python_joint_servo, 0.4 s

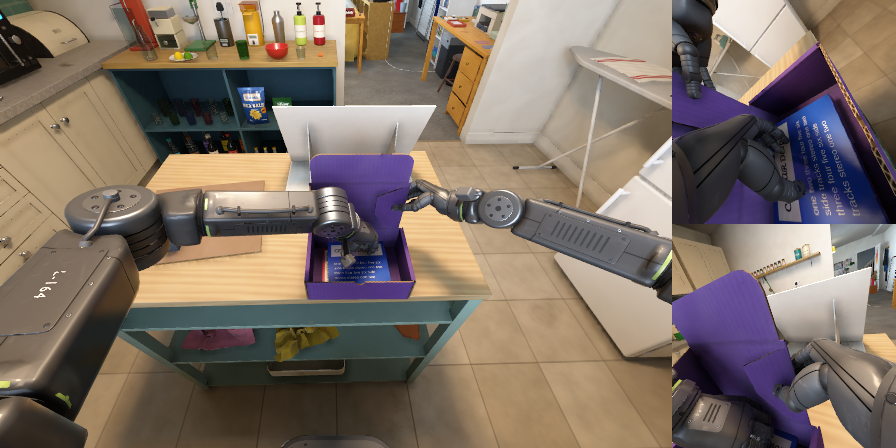R joints 73 61 -88 103 113 -14 27, 555 -129 1018, -2 84 -54, 99 9 10, 0, tips 13 35 102, 16 48 104, 4 48 104, -10 47 101, -23 49 92. L joints 81 19 -99 95 61 -53 18, 508 -50 908, 11 19 -98, -45 89 12, 50, tips 13 -9 104, 20 -73 106, 3 -69 105, -10 -70 102, -23 -72 91. Torso joints 744. Base. Head 0 47. Camera 130 -2 1414, 68 0 -73, 0 -100 0
right.servo_j([1.266, 1.066, -1.530, 1.803, 1.975, -0.240, 0.479])
right.gripper.move(0.000)
right.move_thumb(0.013, 0.035, 0.102)
right.move_index(0.016, 0.048, 0.104)
right.move_middle(0.004, 0.048, 0.104)
right.move_ring(-0.010, 0.047, 0.101)
right.move_little(-0.023, 0.049, 0.092)
left.servo_j([1.418, 0.328, -1.725, 1.650, 1.071, -0.921, 0.319])
left.gripper.move(0.050)
left.move_thumb(0.013, -0.009, 0.104)
left.move_index(0.020, -0.073, 0.106)
left.move_middle(0.003, -0.069, 0.105)
left.move_ring(-0.010, -0.070, 0.102)
left.move_little(-0.023, -0.072, 0.091)
torso.move(0.744)
base.move(0.000, 0.000, 0.000)
head.move(0.001, 0.819)

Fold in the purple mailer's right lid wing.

right.servo_j([1.227, 1.004, -1.455, 1.702, 2.034, -0.297, 0.401])
right.move_thumb(0.018, 0.062, 0.087)
right.move_index(0.016, 0.025, 0.093)
right.move_middle(0.004, 0.035, 0.097)
right.move_ring(-0.010, 0.043, 0.099)
right.move_little(-0.023, 0.046, 0.092)
left.servo_j([1.413, 0.289, -1.720, 1.531, 1.138, -0.913, 0.221])
left.gripper.move(0.054)
left.move_index(0.021, -0.081, 0.105)
left.move_middle(0.004, -0.069, 0.105)
left.move_ring(-0.010, -0.069, 0.102)
